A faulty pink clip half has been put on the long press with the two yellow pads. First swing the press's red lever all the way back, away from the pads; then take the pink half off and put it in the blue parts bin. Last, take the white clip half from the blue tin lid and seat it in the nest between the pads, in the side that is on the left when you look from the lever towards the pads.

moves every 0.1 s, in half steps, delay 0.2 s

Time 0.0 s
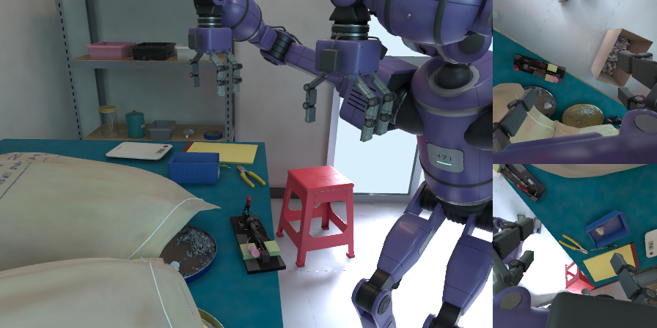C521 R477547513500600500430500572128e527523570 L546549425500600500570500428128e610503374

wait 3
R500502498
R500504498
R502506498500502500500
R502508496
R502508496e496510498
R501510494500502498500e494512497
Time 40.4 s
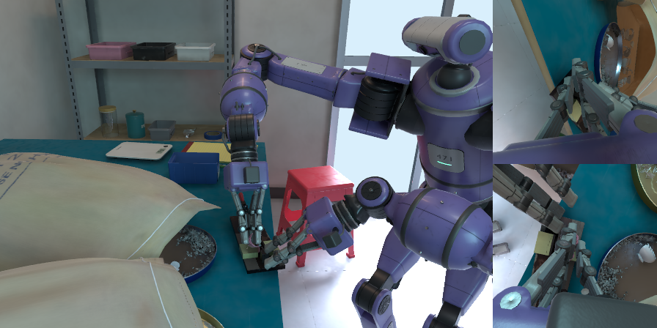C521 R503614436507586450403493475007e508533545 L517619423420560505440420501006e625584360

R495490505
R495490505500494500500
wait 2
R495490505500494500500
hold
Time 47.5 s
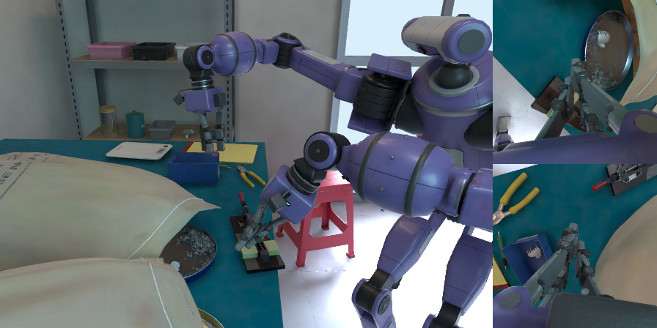C521 R474588517511599491457497410005e533526575 L502606419446583514421444525004e605558363

R446518587507482511500 L468508502497508490500
R449516580505482509500 L466510504497510490500
R456514572505484509500e498508502 L466512504497510490500
R466510552505488507500 L466514506497508490500
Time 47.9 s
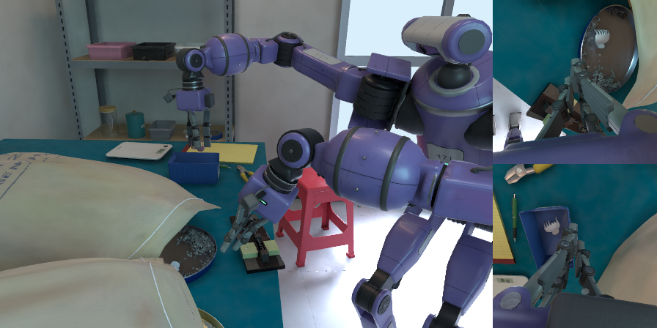C521 R463592536505600496471498404005e535525576 L495607420454587516419451532004e597556369

R478506533503492506500 L466514506497508490500
R490504515 L464514506497508490500
R496502504 L466514506495508491500
L470512505495508493500
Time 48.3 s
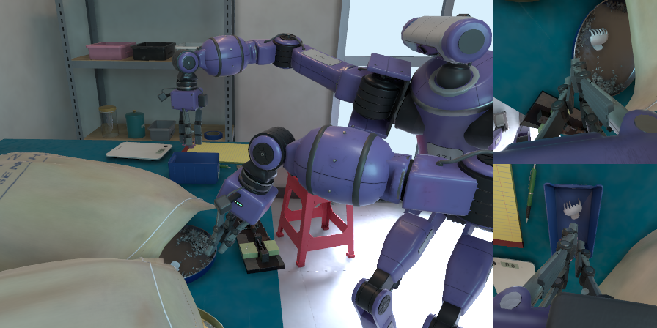C521 R455594548500600499481499402005e534526577 L488610421462591517418459539004e588556377

L474508505497506494500
L486506502500504496500
hold
hold
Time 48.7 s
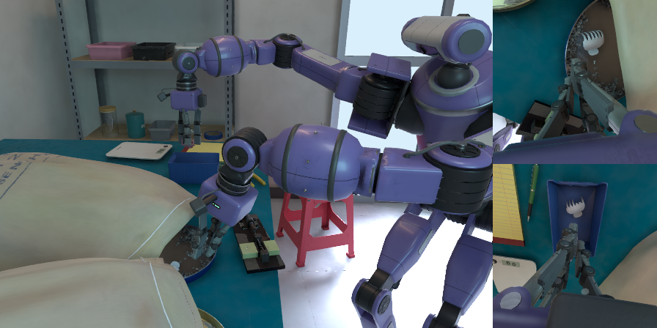C521 R455594549500600499481499402005e534526577 L481613422470594517418466545004e580556387

hold
hold
R502500500
R504498500
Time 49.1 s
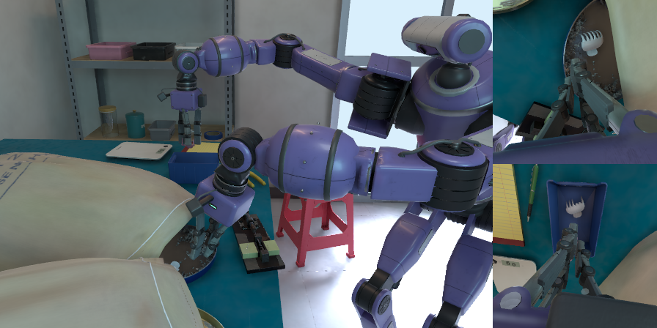C521 R455594549500600499481499402005e534526577 L481613422470594517418466546004e580556388

hold
hold
hold
R496522498 L496508502
R494546499 L493516505
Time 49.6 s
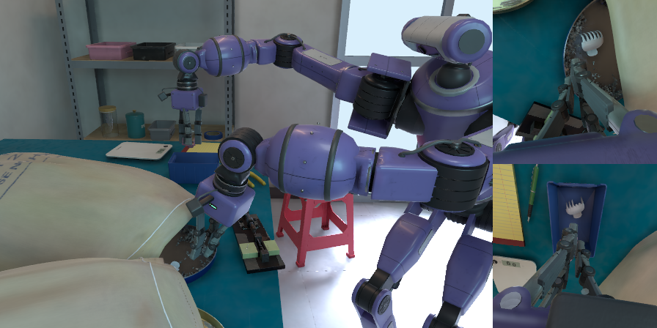C521 R455594549500600499481499402005e535526577 L481613422470594517418466546004e580556388

R492560497500498500500 L491520505
R492566499 L492520503
R496566498 L494520503
R500562500 L494518503
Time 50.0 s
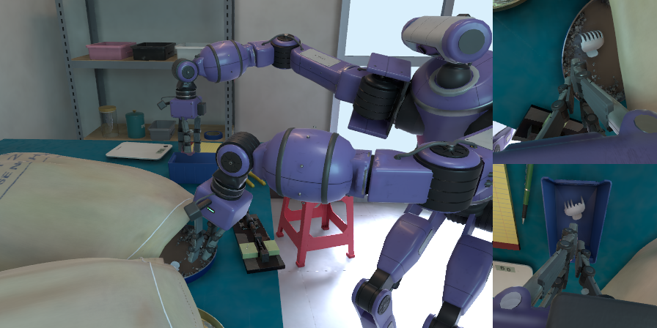C521 R454603549500600499482500402005e533527575 L479616423471594517418466546004e579557390

R500550500 L495516505
R500536500 L494516503
R500518500
hold
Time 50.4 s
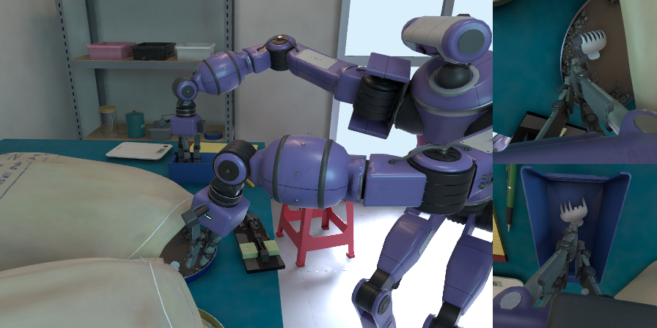C521 R453616548500600499482499402005e529527573 L478620424471594517418466546004e578560392

hold
hold
hold
hold
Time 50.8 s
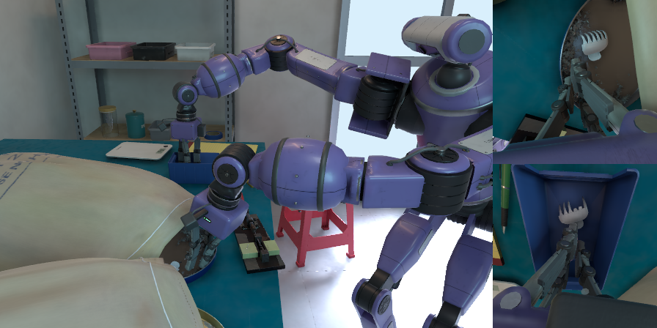C521 R453619548500600499482499402004e529527572 L478621424470594517418466546004e577560392

R500502500500500500520 L506500497
L513502494
L515502492
L515502490
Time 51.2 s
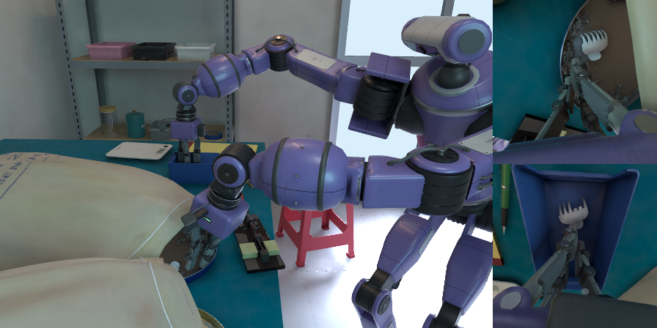C521 R453619548500600499482499402004e529527572 L478621423470594517418466546004e578560392

L515500490
L515500490
L515500490
L515500492
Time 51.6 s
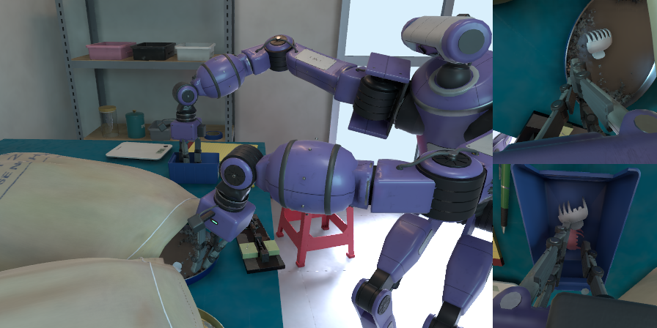C521 R453619548500600499482499402026e529528572 L481621422470594517418466546002e581560387

L515500492
L515500492
L515500492
L511500493
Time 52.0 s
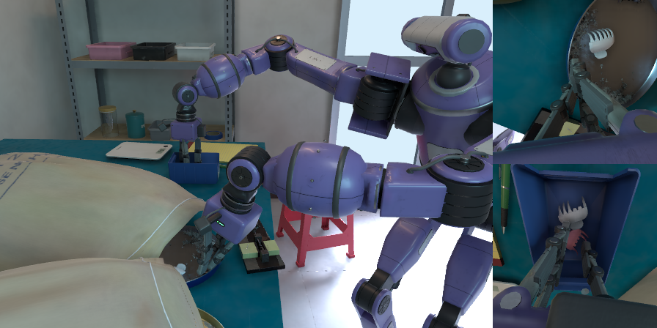C521 R453619548500600499482499402026e529528572 L484621420470594517418466546002e583561384

L505500495
hold
hold
hold
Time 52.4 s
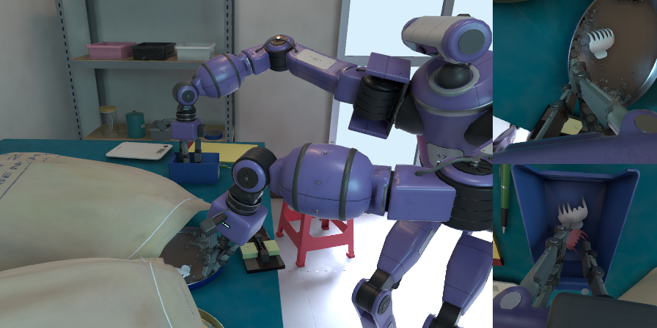C521 R453619548500600499482499402026e529528572 L487621419470594517418466546002e585561382

R500478500 L504502498
R500452500 L507502495
R502428502e516500514 L511502495
R502412498500500500531e516502514 L511502495
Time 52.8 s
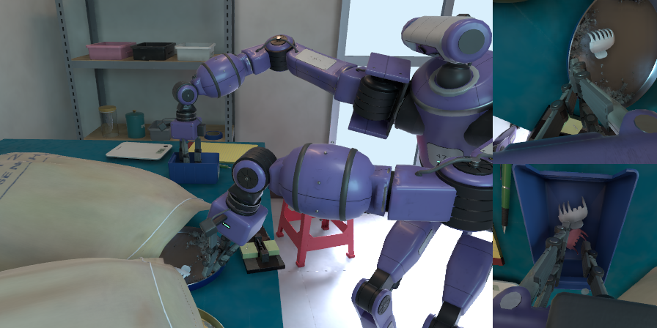C521 R453617548500600499482499402026e529527573 L487621418470594517418466546001e585561381

R505406489500498500500 L509502495
R511412477500492502500 L506500497
R524438447499482508500 L498498502
R535466419497476512500 L489490505
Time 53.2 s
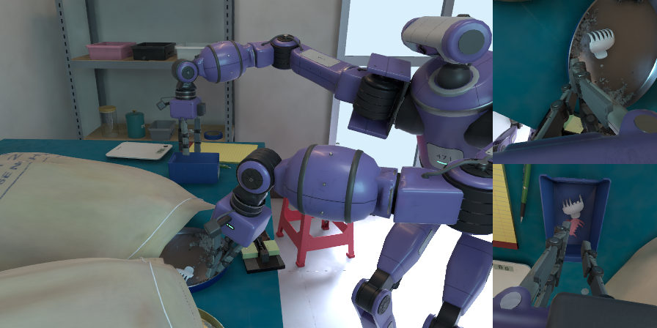C521 R454599547499600499482499402026e533527576 L489621417470594517418466546002e587561379

R542484409495472513500e518504514 L489474505
R543490406493470513500e511508511 L498460502500500502520
R543492406493470513500e507504507 L509450495501502506500
R543492406495470513500e500502502 L520446486503508510500
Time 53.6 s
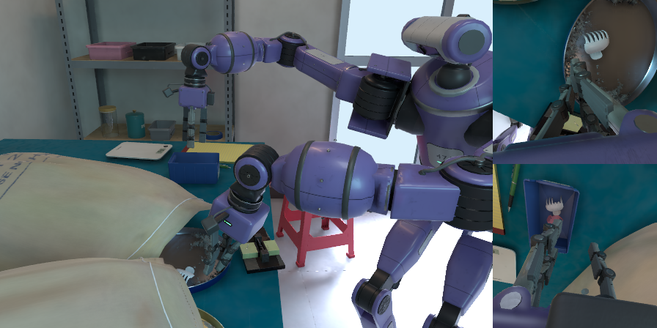C521 R461589532491600497499497400057e538526579 L488618418471594517418466546003e586559381

R543492404495470513500e496504498 L537446474506514517500
R543492404493470513500 L550450466509518523500
R543490404493470513500 L558448463509520527500
R541492405495472513500 L558446463509522527500e595504437
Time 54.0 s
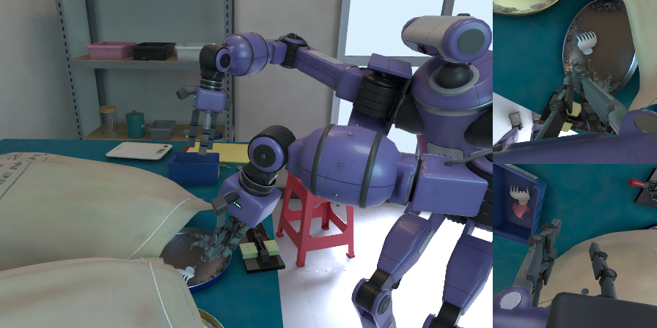C521 R470587511482598490523495403057e538527580 L492607415464591521424458549013e593556372

R541496405495472513500 L558446463509522527500e598506444
R539500405493470513500 L558446461511522529500e595514455
R537504403493470513500 L558446461511522529500e596516463
R535508403495472513500 L558446463509522527500
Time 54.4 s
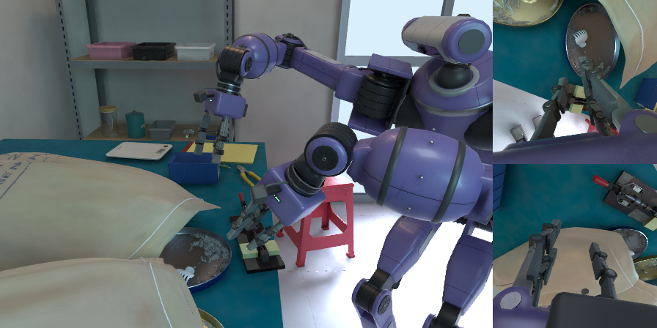C521 R480586490475595483544495410057e533527576 L505595407450580533443441557024e615557358

R531514404495472513500 L556450463509522527500
R529518404493472513500 L552450464509524529500
R529522402493472513500 L547456470511524529500
R527524402495474513500 L537464476511522527500
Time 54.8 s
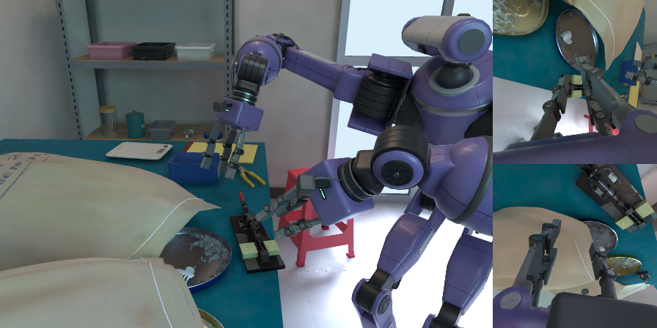C521 R488587468470592473564498423057e524526567 L518583398440565547467427560024e635560351

R527524402495474513500 L526474481509522527500
R527524404495472513500 L519480488509522529500
R527524404495472513500 L511488495511522529500
R525524404493474513500e463512424 L506492497511522527500
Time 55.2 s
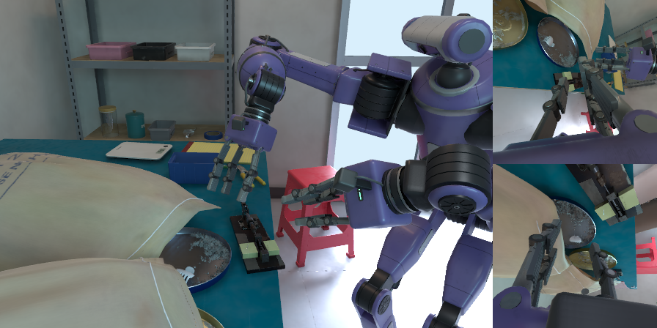C521 R494592446468587463578503438057e513527552 L527574393438548562494419558024e647567350

R517528407493476513500e469510421 L502494498509522527500
R506528413495478511500 L502494498509522529500
R484532433497484508500 L504494500509520529500
R462538454498490504500 L504496500509520527500
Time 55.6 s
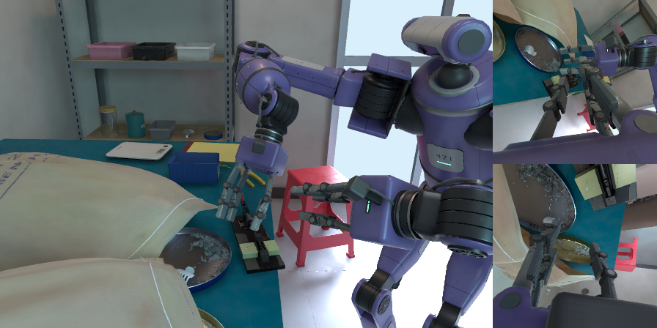C521 R499598425468583454589509455057e504530535 L529572392441530575522416550024e646579353

R446538472498496502500 L504494500509522527500
R438536485 L504494500509522529500
R443530497 L504494500509522529500
R450522506 L504494500509522527500
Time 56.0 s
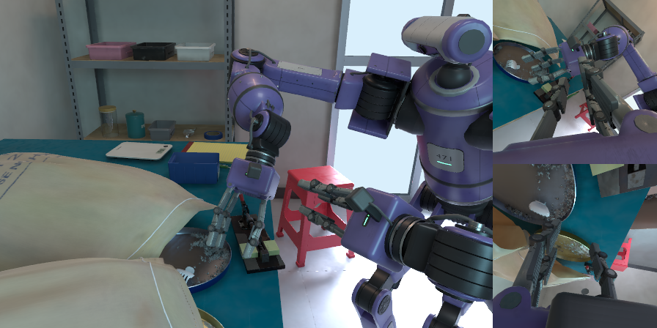C521 R493606413469581450592512463057e501535525 L530571391449512586547421539024e640588357

R455514513 L504492500509520525500
R460510517 L504494500509518523500
R468506516 L504496500506514519500
R473504511 L502498502503508512500
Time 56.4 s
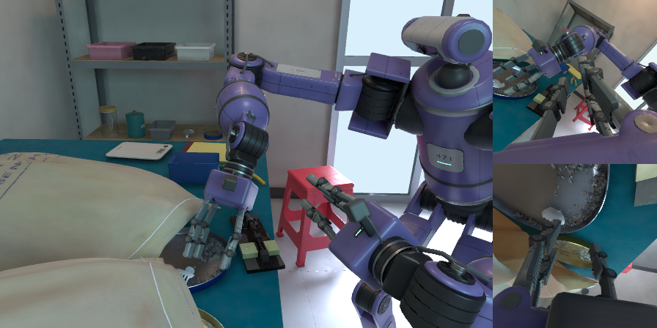C521 R482611413469581450592512463057e500537525 L531569391463496593568431524024e630593362

R477502511 L502498502501504506500
R477502511 L500500500
R477500511
R481500508
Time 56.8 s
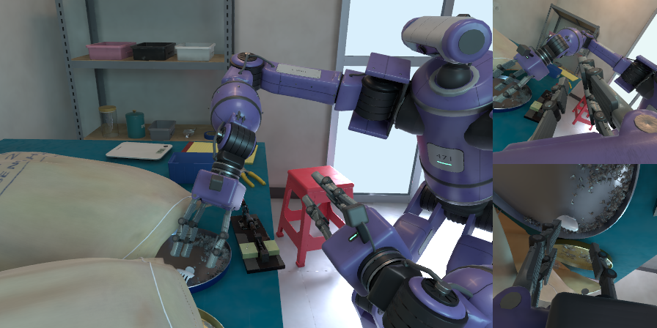C521 R476612416469581450592512462057e501537527 L532568391471489595577438516024e625594364

hold
R496500502
hold
hold
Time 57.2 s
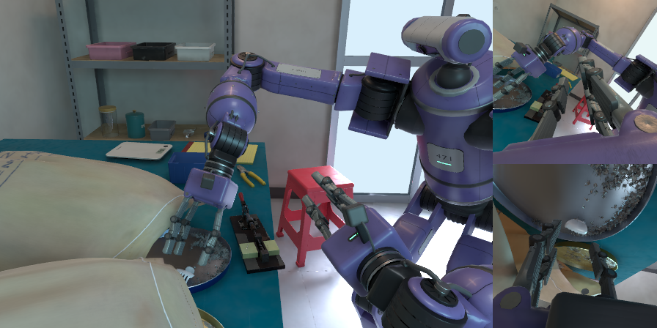C521 R472612417469581450592512462057e501537528 L532568391471489595577438516024e625594364

hold
R500502498
R497510494
R493516493500500498500e498498486
R491518491e496500486
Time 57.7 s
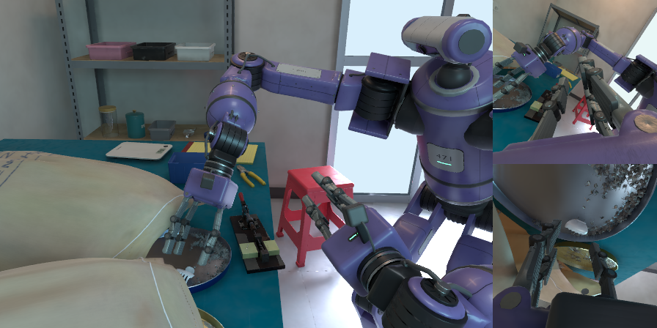C521 R472612417469581450592512462057e501537528 L532568391471489595577438516024e625594364

R493516489
R495516491500502500500
R495516493
R493514493
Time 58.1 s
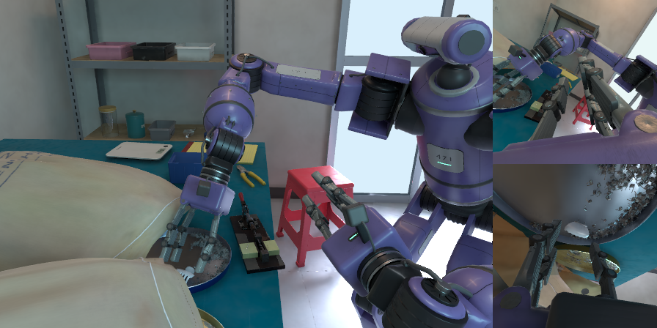C521 R471616415469581450592512462057e500538525 L532568391471489595577438517024e625594364

R495512493
hold
R498502498
hold
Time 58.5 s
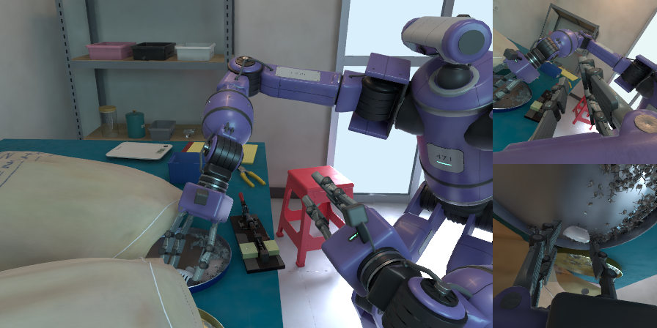C521 R470619414469581450592512462057e500539523 L532569391471489595577438516024e625594364

hold
R500500500500500498485 L500500500
hold
hold
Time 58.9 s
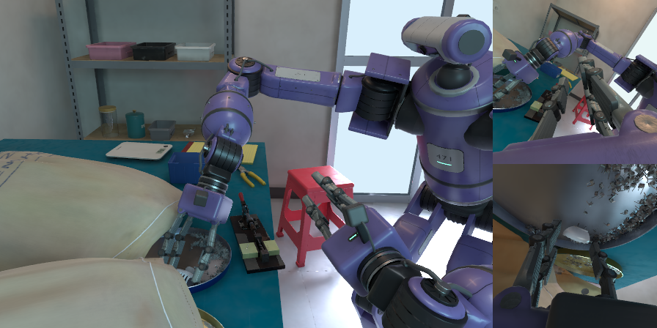C521 R469619413469581450592512461057e500540522 L532569391471489595577438516024e625594364

hold
hold
hold
hold
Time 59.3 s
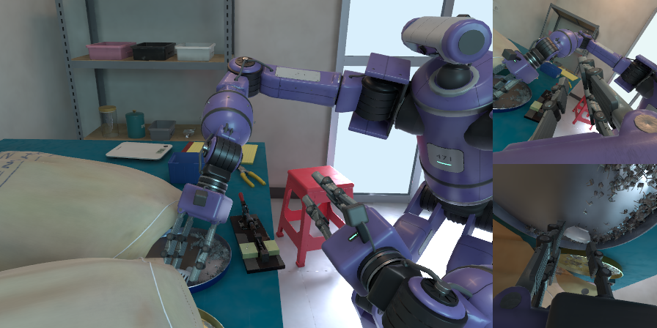C521 R469619413469581450592511461044e500540522 L532568391471489595577438516024e625594364

hold
hold
Re500488498
Re503474492 Le500496500
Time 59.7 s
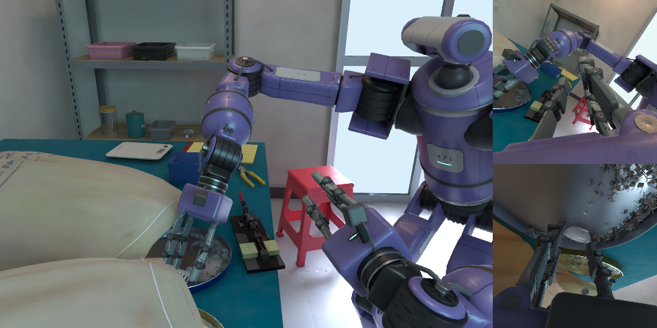C521 R469619413469581450592511461044e500540522 L532568391471489595577438516024e625594364

Re503468488 Le500500498
Re504466485
Re504466483
Re504468485
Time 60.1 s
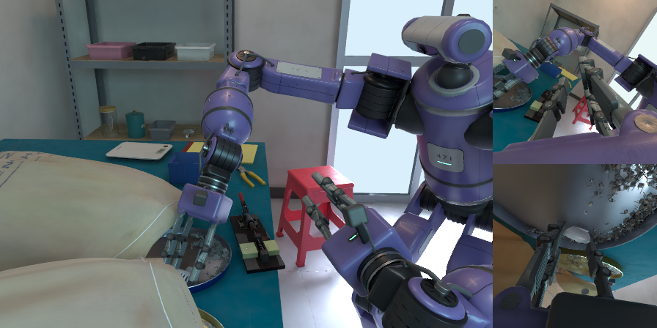C521 R469619413469581450592511461044e500535520 L532569391471489595577438516024e625594364

Re504470485
Re506468481
R504490500
R512476501
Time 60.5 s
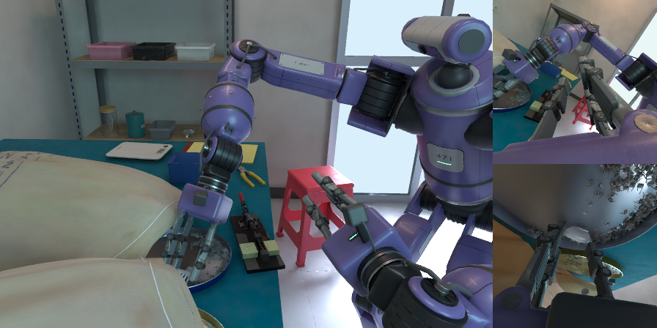C521 R469619413469581450592511461044e501526516 L532569391471489595577438516024e625594364

R524462501
R538456498498498500500
R549448492496494504500e509480521
R559444491493488509500e509482529
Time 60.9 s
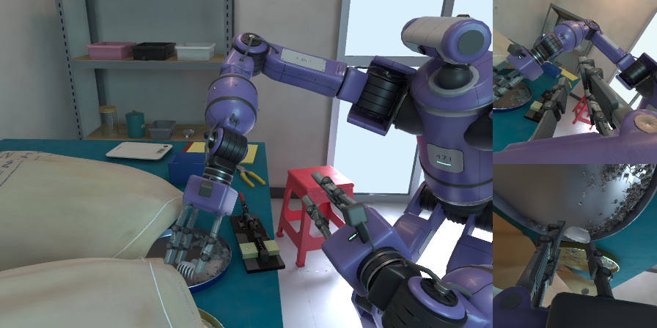C521 R473613414469581450592511461044e502524517 L532568391471489595577438516024e625594364

R564442495489482511500e510488537
R559446501488478516500
R545456505486474516500
R531468508484474516500
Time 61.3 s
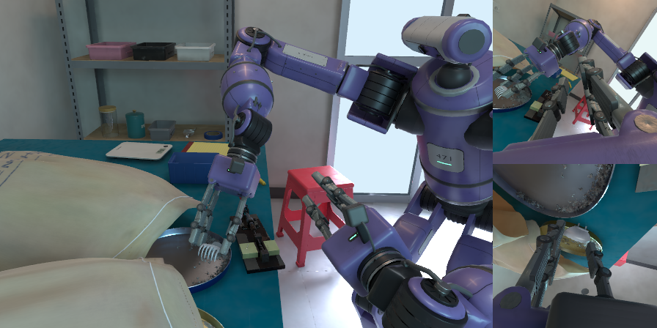C521 R486601412469575442594516470044e504520524 L532568391471489595577438516024e625593364

R524474513484474518500
R524474515486474518500
R526472513486474518500
R526474513484474518500
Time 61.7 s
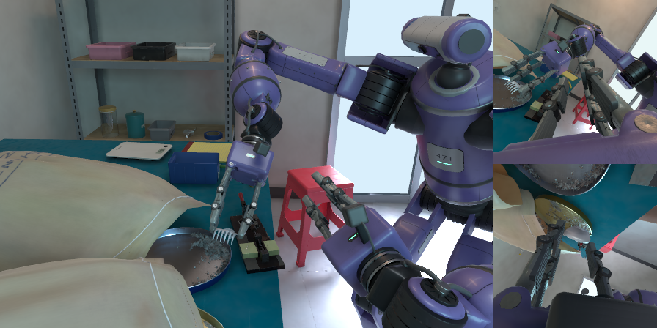C521 R494593415472563428595527487044e507523536 L532569391471489595577438516024e626593364

R524474513484474518500
R522474514484474516500
R524474513484472516500
R524474515486474518500
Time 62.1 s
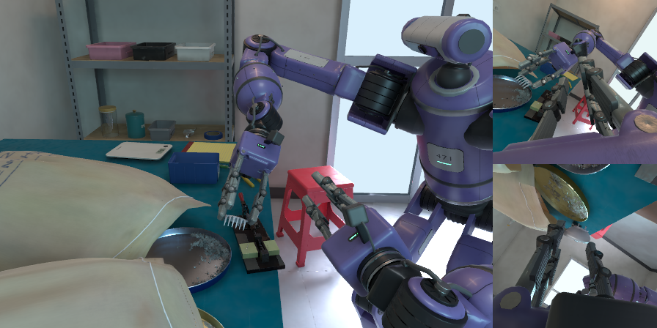C521 R499587418480550416592540502044e511526547 L532569391471489595577438516024e626593364

R524472515486474518500
R526472513484474518500
R524476513484474518500
R524478513486476516500
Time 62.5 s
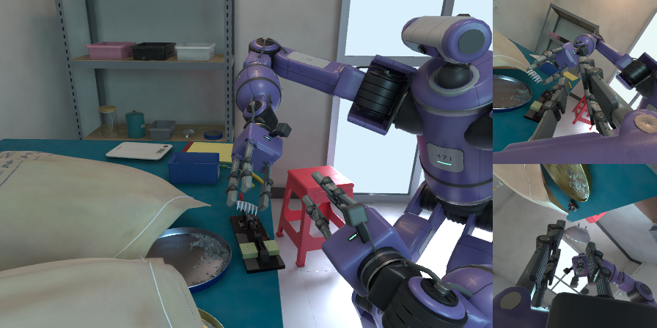C521 R505581421492538408584553515044e515529556 L532568391471489595577438516024e625593364

R524476513484476516500e513520525 L497500508
R524474515484476516500e513522523 L491498523502500500500
R522474516484474518500e510514517 L488498534
R524474515486474518500e509502511 L486498536502500500500
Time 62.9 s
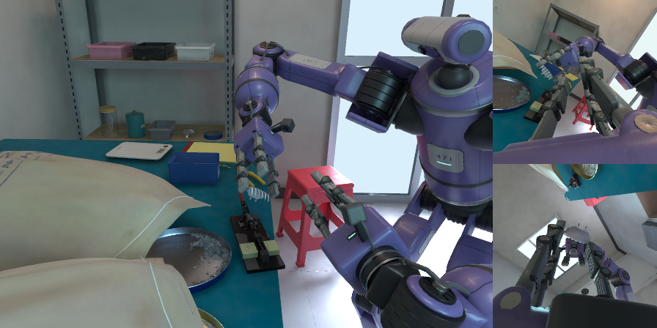C521 R510575424506527404572565523044e518532562 L531569392471489595577438516024e625594364

R526474515486474518500e507498509 L488500534504500502500
R524474515484474518500e505498505 L488500534
R522474514484476516500e500498498 L486498534502500502500
R521476512487478514500e500496500 L486498536
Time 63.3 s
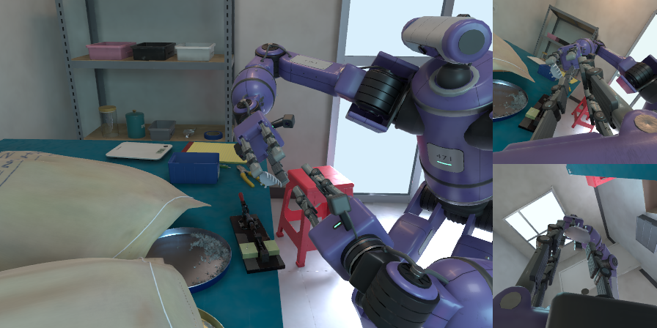C521 R516569428522518404557578527044e521533565 L528568400471487595577438515024e624596366

R517482510491482511500e497496494 L488500534502500500500
R513490507493486509500e498496496 L489502527504500500500
R506492503e500496498 L492500519
R502498500498498500500
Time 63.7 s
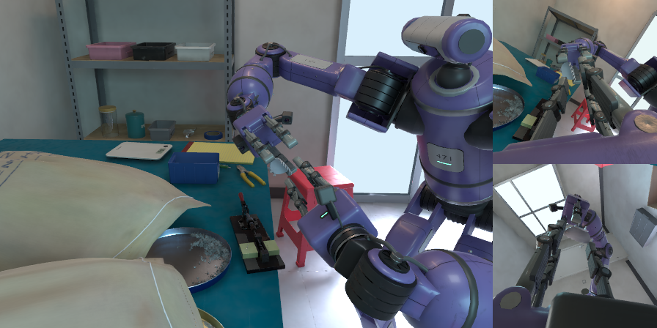C521 R520565430535512407544585528044e521533565 L525568408471485595577438514024e622599369

hold
hold
L500500502500500500494
L496496515498502500500
L491492529
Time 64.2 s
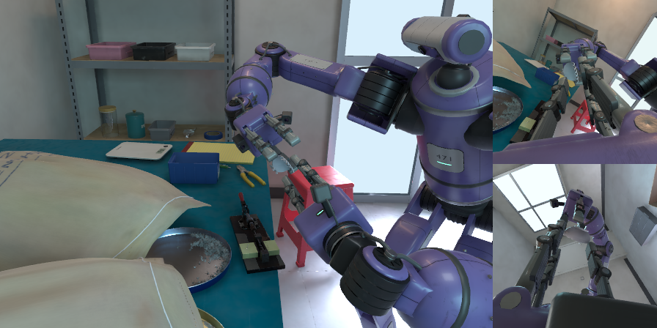C521 R520564430537511408543586527044e520532565 L525568409472485595577438513024e622600370

L492492531498502500500
L495496525
L494496521
L494498521
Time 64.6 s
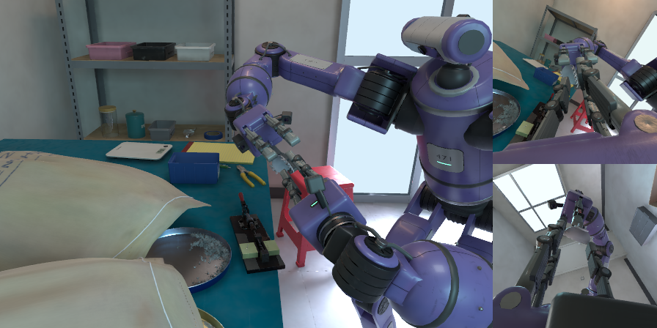C521 R520564430537511408543586527044e520532565 L523567414473486595578438513018e620600370

L494498521
L494498517
L497498508
hold
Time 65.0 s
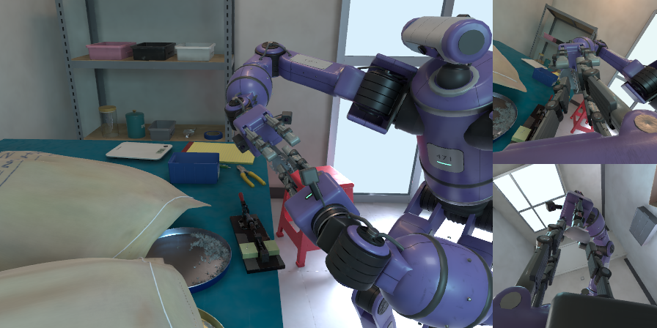C521 R520564430537511408543586527044e520532565 L522566419473486595578438513018e619600371

hold
L500500500500500498482
L500500500
hold
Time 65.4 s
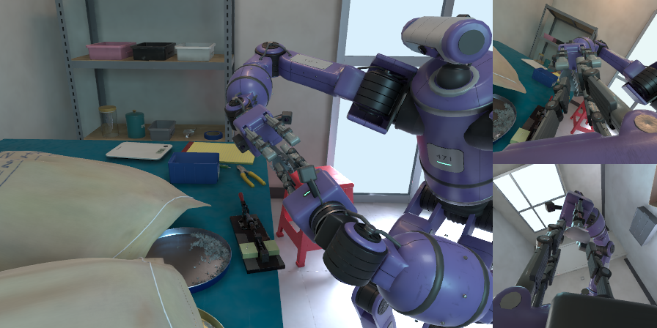C521 R520564430537511408543586527044e520532565 L522566420473486595577438513018e618600372

hold
hold
R500500500500500500497
hold
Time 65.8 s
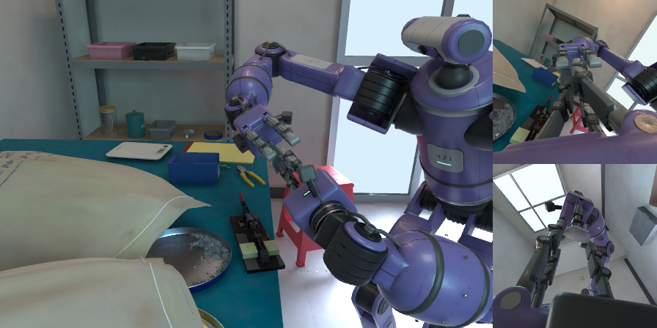C521 R520564430537511408543586527044e520532565 L522566420473486595577437513004e618600372

hold
hold
hold
hold
R498500500500500500512
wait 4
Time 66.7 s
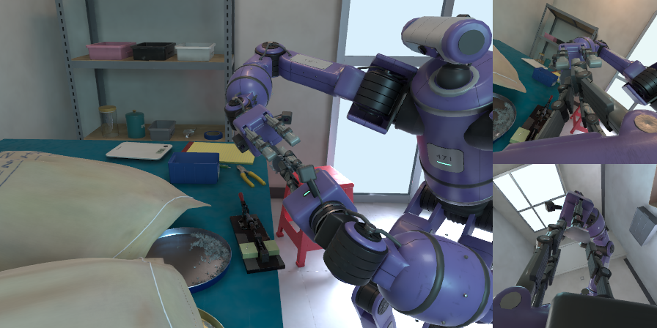C521 R520564430537511408542586527044e520532565 L522566420473486595577438513004e618600372

hold
hold
hold
R492498521
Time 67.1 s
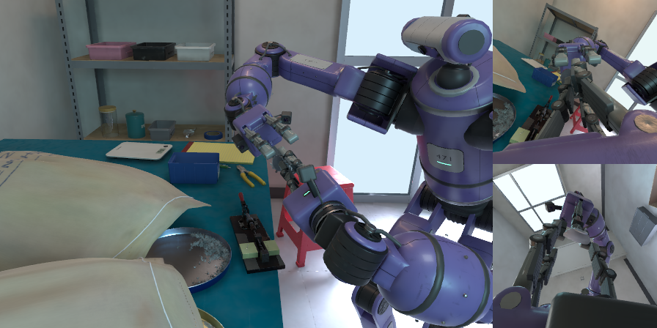C521 R520564430537511408543586527056e520532565 L522566420473486595577438513004e618600372

R485496542
R473494560
R466494568 L500500502498502500500
R460494573e539516540 L498506502494504501500
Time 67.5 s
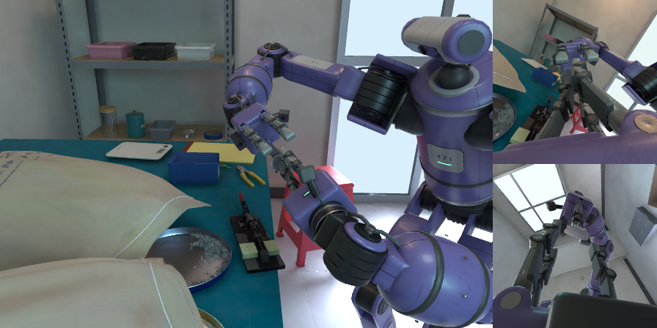C521 R519564435537511408543586527056e523533568 L522566420473486595577438513004e618600372

R458494573e534516532 L499512506486508500500
R456496574e529510525 L497518510478512499500
R454496572e527508523 L497522512472514499500
R454496572 L497522512470516498500
